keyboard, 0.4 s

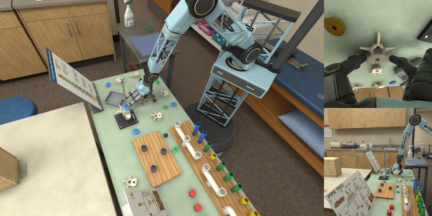R -87 911 817, -27 96 11, -76 -14 -64, 60, tips 0 -43 167, 30 124 157, 0 41 169, -30 124 157. Base. Camera 934, 6 78 62, 100 -8 0

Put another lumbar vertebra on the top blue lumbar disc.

> f7 x10 thumb 0 5 -7 middle 0 -6 -9
